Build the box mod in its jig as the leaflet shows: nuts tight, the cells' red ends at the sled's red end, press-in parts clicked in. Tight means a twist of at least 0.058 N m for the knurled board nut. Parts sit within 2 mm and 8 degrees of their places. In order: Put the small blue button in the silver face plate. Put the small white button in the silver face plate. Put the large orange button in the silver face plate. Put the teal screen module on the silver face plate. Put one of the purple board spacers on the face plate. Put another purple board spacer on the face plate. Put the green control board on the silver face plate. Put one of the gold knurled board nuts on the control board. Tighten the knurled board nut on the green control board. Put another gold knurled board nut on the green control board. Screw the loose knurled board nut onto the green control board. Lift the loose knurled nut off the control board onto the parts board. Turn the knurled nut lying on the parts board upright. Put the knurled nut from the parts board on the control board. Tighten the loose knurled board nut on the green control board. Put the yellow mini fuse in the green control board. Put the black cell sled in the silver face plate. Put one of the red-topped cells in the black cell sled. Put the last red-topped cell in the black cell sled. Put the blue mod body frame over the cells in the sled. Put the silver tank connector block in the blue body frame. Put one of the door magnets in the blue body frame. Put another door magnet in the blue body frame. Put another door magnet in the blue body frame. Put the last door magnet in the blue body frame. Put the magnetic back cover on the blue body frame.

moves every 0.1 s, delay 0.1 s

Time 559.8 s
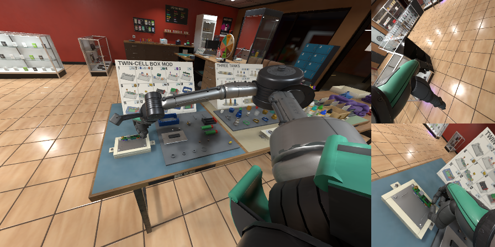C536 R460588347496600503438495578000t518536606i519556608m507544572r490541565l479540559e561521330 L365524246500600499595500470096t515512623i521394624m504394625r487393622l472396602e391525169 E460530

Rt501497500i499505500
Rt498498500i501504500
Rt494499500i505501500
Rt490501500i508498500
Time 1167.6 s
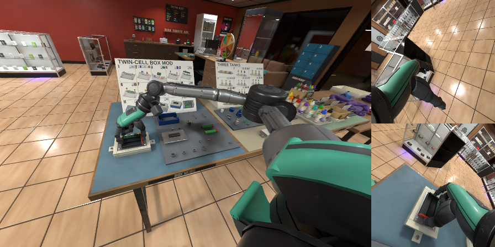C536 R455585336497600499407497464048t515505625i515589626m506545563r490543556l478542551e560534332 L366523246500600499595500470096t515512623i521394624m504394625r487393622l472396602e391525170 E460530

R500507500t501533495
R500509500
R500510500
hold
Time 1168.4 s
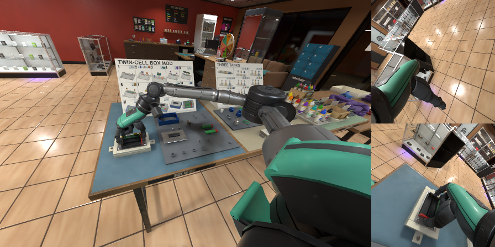C536 R455586336497600499407496464047t515505624i514588626m506545563r490543556l478542551e559535332 L366523246500600499595500470096t515512623i521394624m504394625r487393622l472396602e391525170 E460530

hold
hold
R500505501
R500499501t501525498i502476498
R500498501t501508500i501492500
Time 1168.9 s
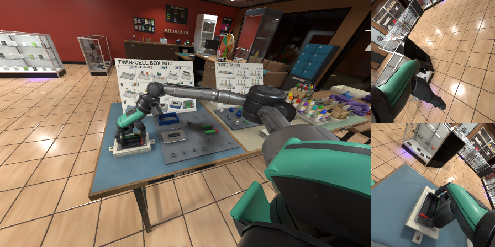C536 R455585336497600499407497464047t515505624i514588626m506545563r490543556l478542551e559535332 L366523246500600499595500470096t515512623i521394624m504394625r487393622l472396602e391525170 E460530

Rt500499500i500501500
Rt500499500i500501500
Rt500498500i500501500
Rt500498500i500501500
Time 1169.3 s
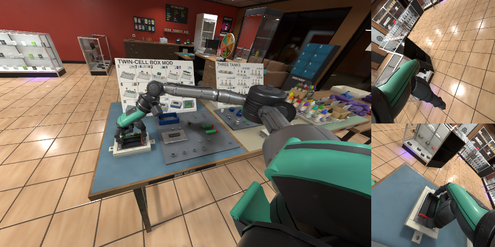C536 R455585336497600499407497464051t515503624i514591625m506545563r490543556l478542551e560535332 L366523246500600499595500470096t515512623i521394624m504394625r487393622l472396602e391525170 E460530

Rt500494500i500505500m500499502r500499501l500499501
Rt500495500i500506500m500499505r500497503l501498504
Rt500497500i500503500m500500506r500498506l500499503
Ri500499500m500500506r500499504l501498505
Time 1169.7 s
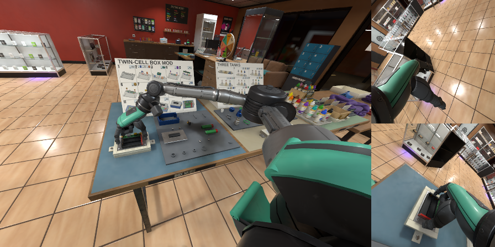C536 R455585336497600499407497464058t515497624i514597625m506544566r490541558l478541553e560535332 L366523246500600499595500470096t515512623i521394624m504394625r487393622l472396602e391525170 E460530

Rt500501500m500500505r500500503l500500503
Rm500499505r500500502l500500503
Rr500500502l500500502
Rr500500502
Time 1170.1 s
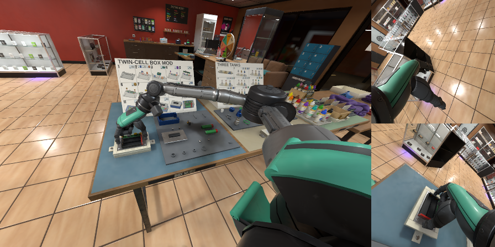C536 R455585336497600499407497464057t515498624i514595625m506544573r490540563l478540557e560535332 L366523246500600499595500470096t515512623i521394624m504394625r487393622l472396602e391525170 E460530

Rr500500502
R500498500r500500502l501500501
R500492500r500500502
R501486500500502500500t500504500i500498500l501499501
R506485502500508500500t500510500i500492500
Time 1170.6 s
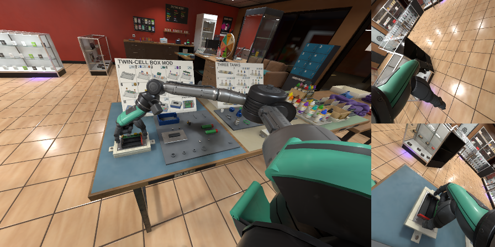C536 R455582336497600499406497465055t515499624i514594625m506544574r490540566l479539559e560534332 L366523246500600499595500470096t515512623i521394624m504394625r487393622l472396602e391525170 E460530

R514488506500514500500t500513500i500489500
R529491513500521500500t500513500i500489500
R542493519500526500500t500512500i500489500
R549495522500526500500t500510500i500489500
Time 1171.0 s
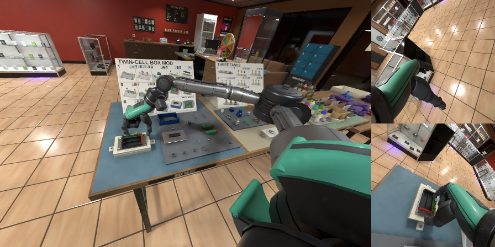C536 R466578341497600499400497492033t515514624i514581626m506544574r490540566l479539560e573533328 L366523246500600499595500470096t515512623i521394624m504394625r487393622l472396602e391525170 E460530

R550497522500525500500t500509500i500488500
R550498522500523500500t500508500i500494500
R549499522500523500500t500502500i500494500
R549501523500522499500t500502500
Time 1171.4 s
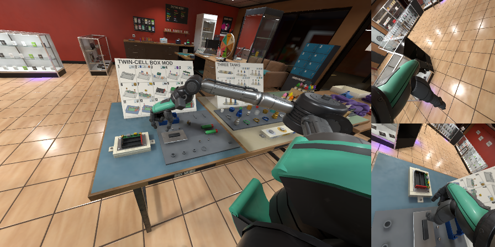C536 R486577351496600500404496527019t515524624i515571626m506544574r490540566l479539560e591534317 L366523246500600499595500470096t515512623i521394624m504394625r487393622l472396602e391525170 E460530

R550501523500522499500t501502499i501495499
R550502522500522500500t501511498i502488497m500500498r500501498l500501498
R549503522500522500500t501500500i500498500m500500501r500501500l500501500e523507473 Le499500500
R549504522500522499500t500505499i500495499m500500499r500500499l500500499e520508475
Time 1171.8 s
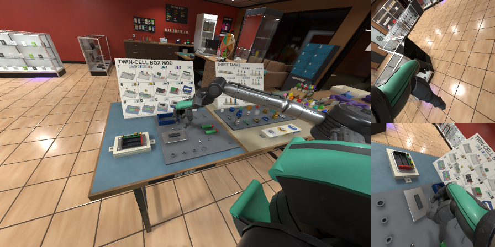C536 R504578359496600501415496553009t515529623i516562624m506544573r490540565l479539559e600535308 L366523246500600499595500470096t515512623i521394624m504394625r487393622l472396602e391525170 E460530

R549504522500523499500t499496501i499506501m500500501r500500501l500499501e518506476
R549504523501524500500e515504477
R548507522501525500500r500500501
R542509518500524499500
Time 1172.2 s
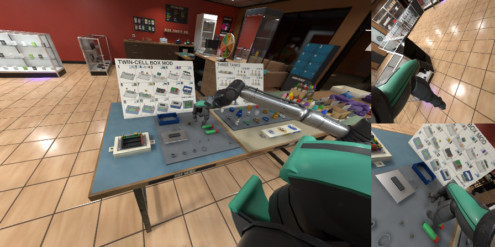C536 R525580369497600503437496578014t515526624i515566625m507544574r490540566l478539559e608538298 L366523246500600499595500470096t515512623i521394624m504394625r487393622l472396602e391524169 E460530

R533508515500522499500
R520508510500517499500
R510506505501512500500
R503503502
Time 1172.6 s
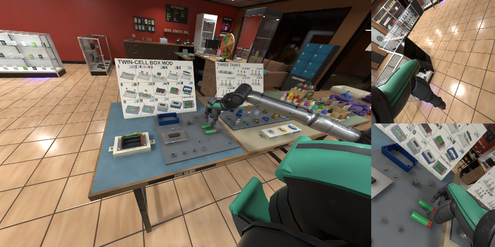C536 R537584375498600503463496593015t515526624i515567625m507544574r490540566l478539559e610538293 L366523246500600499595500470096t515512623i521394624m504394625r487393622l472396602e391524169 E460530

hold
R500500500500500499500
hold
hold
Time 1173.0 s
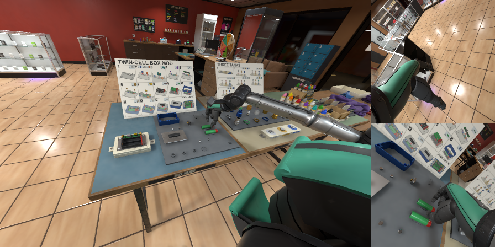C536 R537584375498600504465496593015t515526624i515567625m507544574r490540566l478539559e610538294 L366523246500600499595500470096t515512623i521394624m504394625r487393622l472396602e391524169 E460530

hold
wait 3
R497505500
R495511501t500501500i500499500
R496513501t500504500i500497500r500500499
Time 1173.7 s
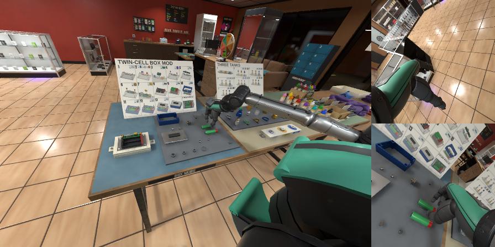C536 R536586375498600504464496593015t515526624i515567625m507544574r490540566l478539559e610538295 L366523246500600499595500470096t515512623i521394624m504394625r487393622l472396602e391524169 E460530

R499511501t500501500i500499500r500500501
R500507500t500503500i500498500r500500499
Rt500499500i500501500r500500501
hold
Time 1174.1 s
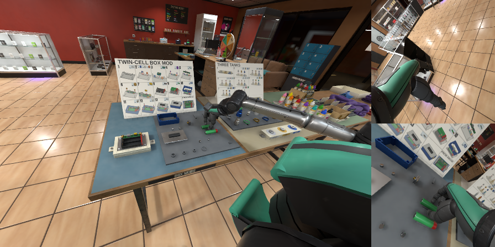C536 R536590376498600504465496593011t515528624i515565625m507544574r490540566l478539559e609537295 L366523246500600499595500470096t515512623i521394624m504394625r487393622l472396602e391524169 E460530

Rt500502500i500499500
Rt500504500i500497500
hold
Rt500504500i500496500
Rt500504500i500496500
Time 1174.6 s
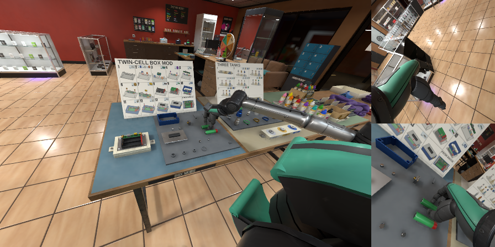C536 R536590376498600504465496593008t515531624i516564625m507544574r490540567l478539559e610537295 L366523246500600499595500470096t515512623i521394624m504394625r487393622l472396602e391524169 E460530

Rt500504500i500496500
Rt500502499i500498499r500500499
Rt501506498i501494498m500500498r500500497l501501498
Rt501510496i502490496m500500497
Rm500500497r500500497l501501497
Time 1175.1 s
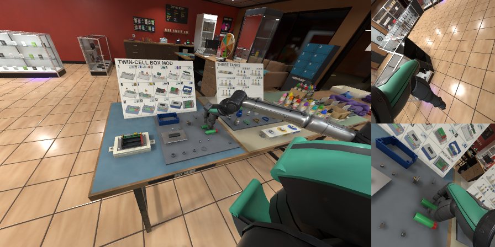C536 R536590376498600504465496593004t515533624i516561625m507544572r490540564l479539558e610537295 L366523246500600499595500470096t515512623i521394624m504394625r487393622l472396602e391524169 E460530

Rt501510497i502490497m500500497r500500497
Ri501490497m500500497r500500497l500500498
Rm500500497r500500497l500500498
Rm500500497r500500497l500500498
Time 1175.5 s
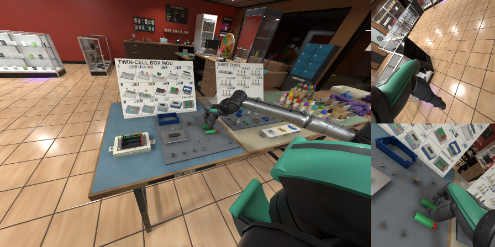C536 R536589376498600504465496593004t515533624i516561625m507544569r490540561l479540555e609537295 L366523246500600499595500470096t515512623i521394624m504394625r487393622l472396602e391524169 E460530

hold
Rm500500497r500501497l500501498
R500496500
R500492500m500500497l500501498
R500491500
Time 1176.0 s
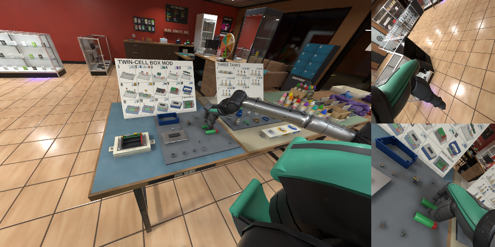C536 R535589376498600504464496593004t515533624i516561625m507544565r490541558l478541552e610537295 L366523246500600499595500470096t515512623i521394624m504394625r487393622l472396602e391524169 E460530

R499492499m500501498r500501499l500501499
R491491496
R481488492
R468488486r499501499
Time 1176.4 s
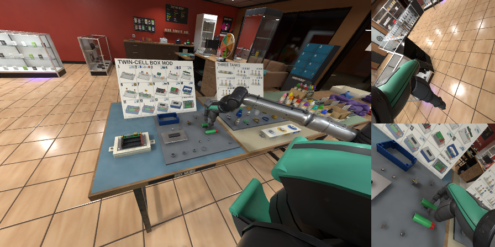C536 R533585375498600504465496593005t515533624i516561625m507545563r490542557l478542551e609537296 L366523246500600499595500470096t515512623i521394624m504394625r487393622l472396602e391524169 E460530

R459489482
R454490480
R453492479
R453493479
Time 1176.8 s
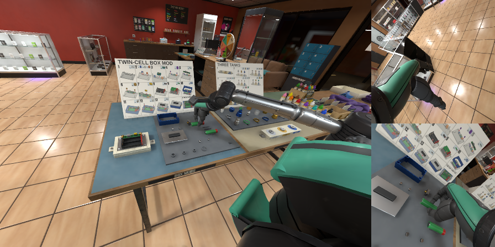C536 R516581367498600504465496593005t515533624i516561625m507545563r490542556l478542551e602536306 L366523246500600499595500470096t515512623i521394624m504394625r487393622l472396602e391524169 E460530

R453494479
R453494480
R453495479
R453496479e463493529
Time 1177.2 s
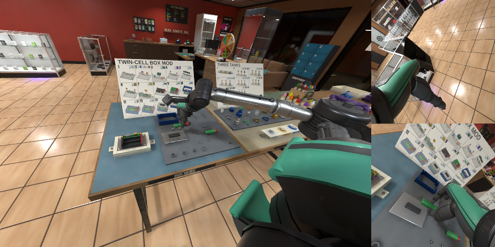C536 R497578358498600503465496593005t515533624i516561625m507545563r490542556l478542551e589534318 L366523246500600499595500470096t515512623i521394624m504394625r487393622l472396602e391524169 E460530

R453497479e458491527
R454497480e456491524
R453499479e454492521
R453499479 Le499501501
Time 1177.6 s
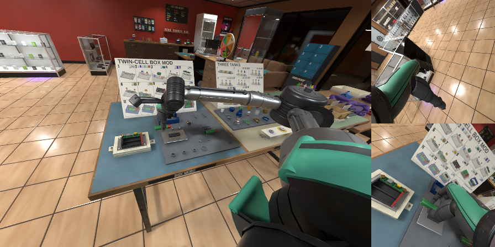C536 R478577349499600503465496593005t515533624i516561625m507545563r490542556l478542551e571530328 L366523246500600499595500470096t515512623i521394624m504394625r487393622l472396602e391524169 E460530

R454501479
R460503482
R465503485500500501500e463497506
R476505489
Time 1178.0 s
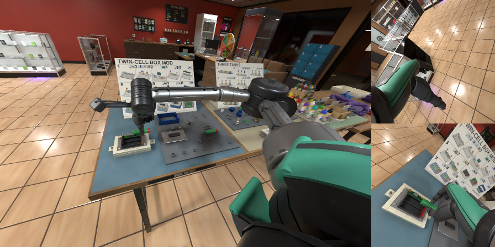C536 R462578342499600503465497593005t515533624i516561625m507545563r490542556l478542551e556530332 L366523246500600499595500470096t515512623i521394624m504394625r487393622l472396602e391525170 E460530

R486506493
R494503497
R498501499
hold
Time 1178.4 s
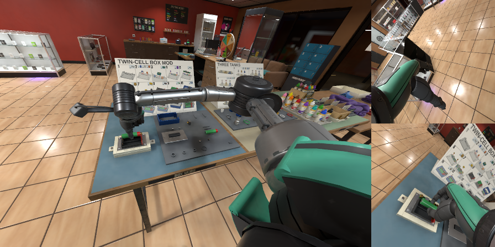C536 R454580338498600503465497594005t515533624i516561625m507545563r490542556l478542551e548530333 L366523246500600499595500470096t515512623i521394624m504394625r487393622l472396602e391525170 E460530

hold
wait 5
R500500500500501500500
R500502500500502500500
R500502500500502500500
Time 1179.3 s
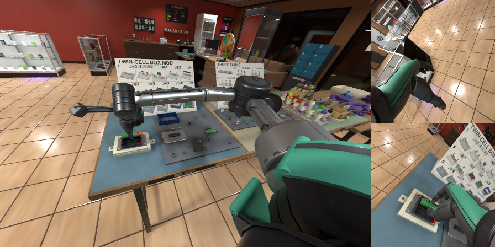C536 R454580338498600503465497594005t515533624i516561625m507545563r490542556l478542551e548530333 L366523246500600499595500470096t515512623i521394624m504394625r487393622l472396602e391525170 E460530

R500500500500500500500
R500498500500500500500
hold
hold
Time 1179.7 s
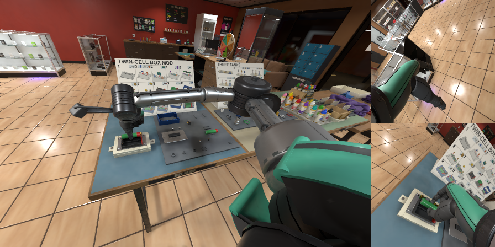C536 R454580338498600503466497594005t515533624i516561625m507545563r490542556l478542551e547530333 L366523246500600499595500470096t515512623i521394624m504394625r487393622l472396602e391525170 E460530

hold
hold
hold
R501499500
R501498500
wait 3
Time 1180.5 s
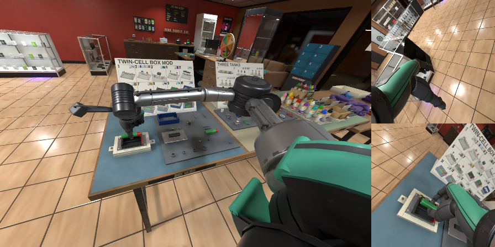C536 R454580338498600503466497594005t515533624i516561625m507545563r490542556l478542551e548530333 L366523246500600499595500470096t515512623i521394624m504394625r487393622l472396602e391525170 E460530

hold
R500500500
R500501500
R500502500
R501502500
R501503500
R500504500
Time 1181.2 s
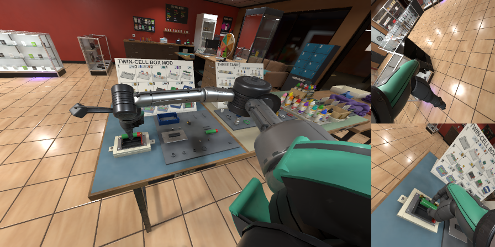C536 R454581338498600503466497594005t515533624i516561625m507545563r490542556l478542551e548530333 L366523246500600499595500470096t515512623i521394624m504394625r487393622l472396602e391525170 E460530

R500505500
R500505500
R500499500
R501497500
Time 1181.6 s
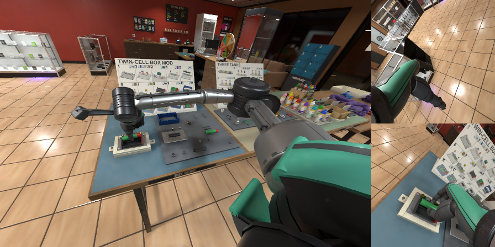C536 R454582338498600503466497594005t515533624i516561625m507545563r490542556l478542551e548531333 L366523246500600499595500470096t515512623i521394624m504394625r487393622l472396602e391525170 E460530

hold
hold
hold
hold
Rt500509498i501492498
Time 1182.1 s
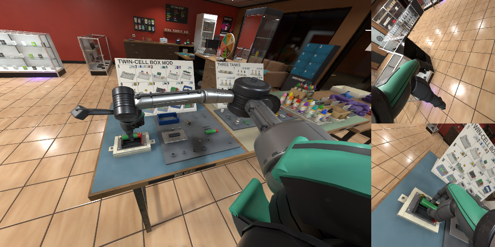C536 R454582338498600503466497594005t515533624i516561625m507545563r490542556l478542551e548531333 L366523246500600499595500470096t515512623i521394624m504394625r487393622l472396602e391525170 E460530

Rt500504499i501497499
Rt500499500i500501500
hold
Rt500498500i500501500
Rt500498500i500502500
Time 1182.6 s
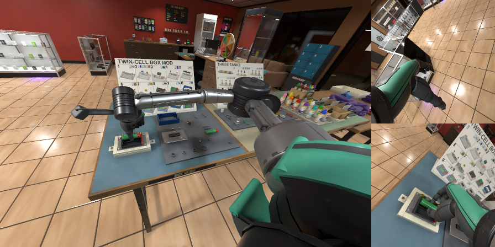C536 R454582338498600503466497594007t515532624i516562625m507545563r490542556l478542551e548531333 L366523246500600499595500470096t515512623i521394624m504394625r487393622l472396602e391525170 E460530

Rt500497500m500500502r500498502l500499501
Ri499502500m500499507r500498506l501498505
Rt500498500m500499505r500500505l500499503
Ri500501500m500497505r500500503l501499505
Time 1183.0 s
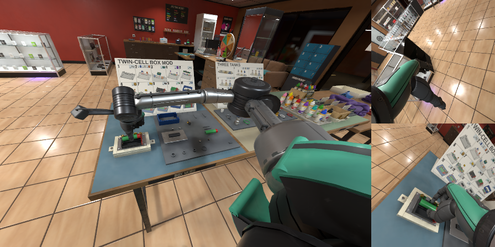C536 R454582338498600503466497594010t515529624i515565625m507544567r490540560l478540554e548531333 L366523246500600499595500470096t515512623i521394624m504394625r487393622l472396602e391525170 E460530

Ri500501500m499498504r500500502l501499504
Rr500500502
Rm500500502r500500502l500500502
Rm500501502r500500502
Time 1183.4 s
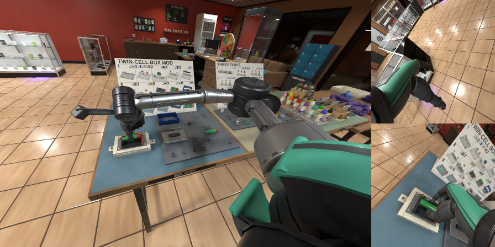C536 R454582338498600503466497594011t515528624i515566625m506542571r490541563l479539558e548531333 L366523246500600499595500470096t515512623i521394624m504394625r487393622l472396602e391525170 E460530

R500499500500501500500r500500502l500500501
R500498500r500500502
R499497499m500501501
R499497499m500501501
R500497500m500501501
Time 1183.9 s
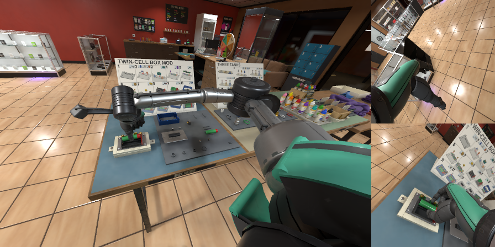C536 R454581338498600503467497594011t515528624i515566625m506543573r490541566l478539560e547531333 L366523246500600499595500470096t515512623i521394624m504394625r487393622l472396602e391525170 E460530

hold
hold
Rt500501500
Rt500504500i500496500
hold
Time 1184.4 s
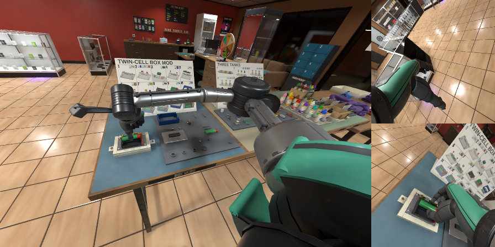C536 R454581338498600503467497594010t515529624i515566625m506543574r490541566l478539560e547531333 L366523246500600499595500470096t515512623i521394624m504394625r487393622l472396602e391525170 E460530

Rt500504500i500496500
R500500500t500503500i500496500
Rt500503500i500496500
Rt500503500i501496500
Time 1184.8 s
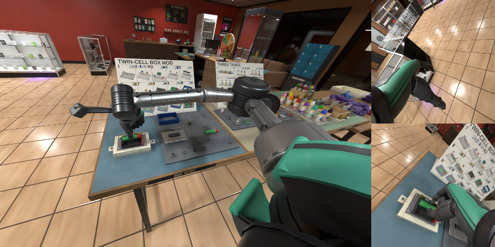C536 R454581338498600503467497594004t515533624i515561625m506544574r490541566l478539560e547531333 L366523246500600499595500470096t515512623i521394624m504394625r487393622l472396602e391525170 E460530

Rt500503500i501496500
Rt500502499i500497499
Rt500499500i500499500
Rt500501500i500499500
Rt500505499i501495499m500500499r500500499l501500499
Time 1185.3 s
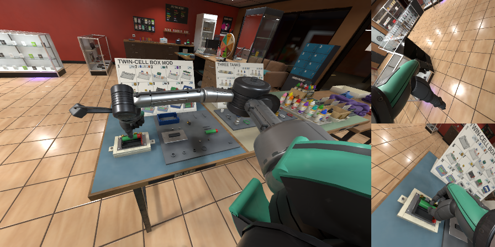C536 R454581338498600503467497594000t515536624i516557625m506544574r490541566l478539560e547531333 L366523246500600499595500470096t515512623i521394624m504394625r487393622l472396602e391525170 E460530

Rt501509498i502491497m500500497r500500497l501500497
Ri501493497
Rt500503499i500496499m500500497r500500497
Ri500497499m500500497r500500497l500500498
